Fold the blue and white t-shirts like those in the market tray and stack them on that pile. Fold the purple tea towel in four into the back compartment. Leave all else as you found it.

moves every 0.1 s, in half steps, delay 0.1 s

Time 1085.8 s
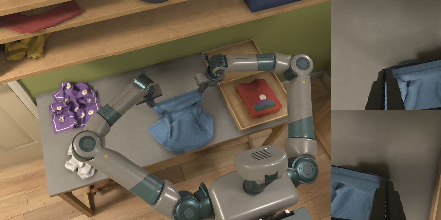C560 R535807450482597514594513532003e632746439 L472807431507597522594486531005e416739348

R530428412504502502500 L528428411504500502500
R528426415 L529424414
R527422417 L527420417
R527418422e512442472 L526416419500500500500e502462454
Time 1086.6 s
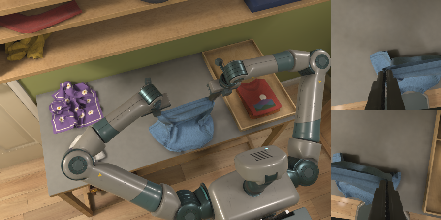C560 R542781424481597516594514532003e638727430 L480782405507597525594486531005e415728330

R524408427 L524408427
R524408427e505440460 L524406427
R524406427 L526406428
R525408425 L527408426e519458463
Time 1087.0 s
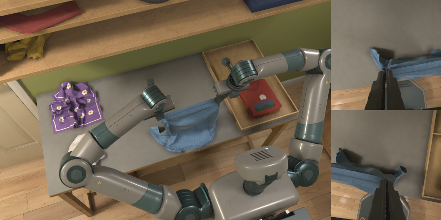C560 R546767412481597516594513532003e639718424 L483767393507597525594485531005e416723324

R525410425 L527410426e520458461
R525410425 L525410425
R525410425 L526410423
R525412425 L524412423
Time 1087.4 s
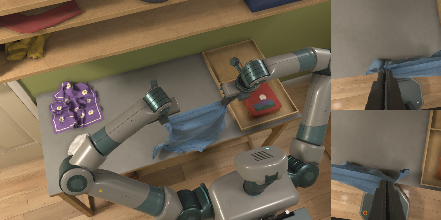C560 R549752401481597515594514532003e640709416 L487752382507597525594485531005e419716317

R525412425e503448447 L526412423
R524414427 L525414425
R522426437 L522426437
R520444449 L519444451
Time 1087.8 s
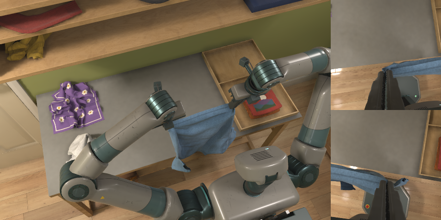C560 R553738389481597515594513532003e640700408 L491739370507597525594485531005e423711311

R511466470 L511468470
hold
L503494495
hold
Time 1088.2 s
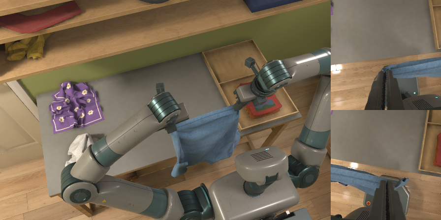C560 R554734385481597515594513532003e640698406 L492735366507597524594486531005e424709310

hold
hold
hold
hold
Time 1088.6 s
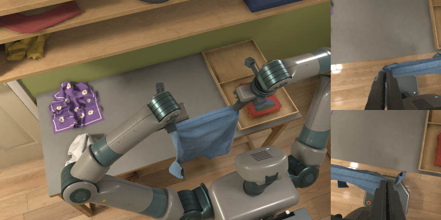C560 R554734385481597515594513532003e640698406 L492735366507597524594486531005e424709310

hold
hold
hold
hold
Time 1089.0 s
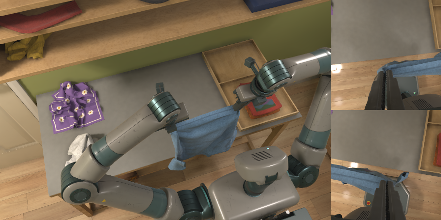C560 R554734385481597515594513532003e640698406 L492735366507597524594486531005e424709310

hold
hold
hold
hold
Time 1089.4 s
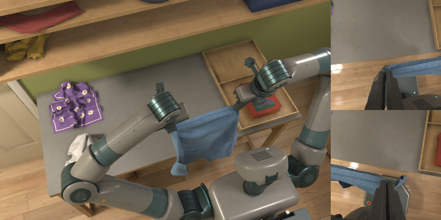C560 R554734385481597515594513532003e640698406 L492735366507597524594486531005e424709310

hold
hold
hold
hold
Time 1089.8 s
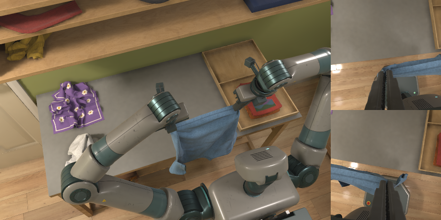C560 R554734385481597515594513532003e640698406 L492735366507597524594486531005e424709310

hold
hold
hold
hold
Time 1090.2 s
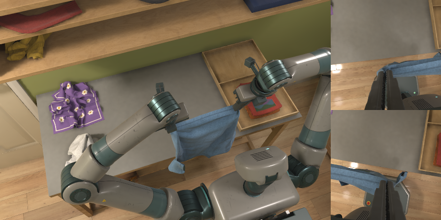C560 R554734385481597515594513532003e640698406 L492735366507597524594486531005e424709310

hold
hold
hold
hold
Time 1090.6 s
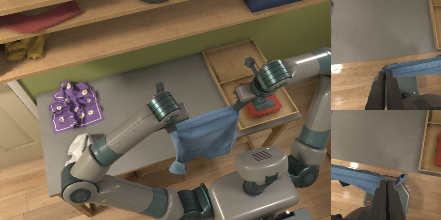C560 R554734385481597515594513532003e640698406 L492735366507597524594486531005e424709310

hold
hold
hold
hold
hold
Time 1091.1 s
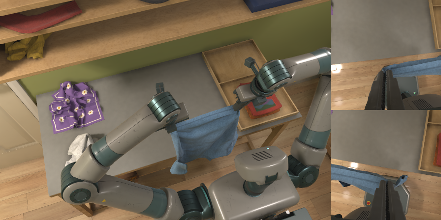C560 R554734385481597515594513532003e640698406 L492735366507597524594486531005e424709310

hold
hold
hold
hold
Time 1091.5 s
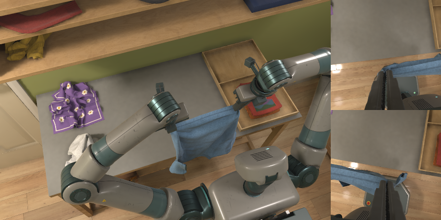C560 R554734385481597515594513532003e640698406 L492735366507597524594486531005e424709310

hold
hold
hold
hold
hold
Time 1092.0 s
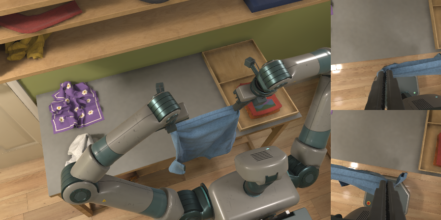C560 R554734385481597515594513532003e640698406 L492735366507597524594486531005e424709310

hold
hold
hold
hold
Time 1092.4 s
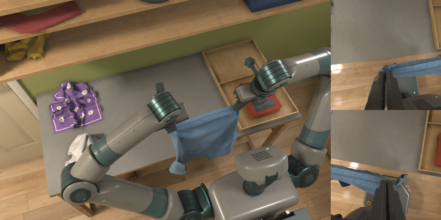C560 R554734385481597515594513532003e640698406 L492735366507597524594486531005e424709310

hold
hold
hold
hold
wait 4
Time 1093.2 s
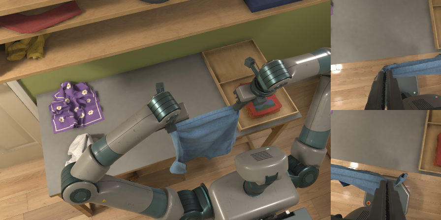C560 R554734385481597515594513532003e640698406 L492735366507597524594486531005e424709310

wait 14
R505514496 L504514497498500499500
R505534494496498498500 L504532493496500500500
R506564489493498496500e506522523 L505562491490500497500
R506588489488498496500e506532532 L503584490488502496500
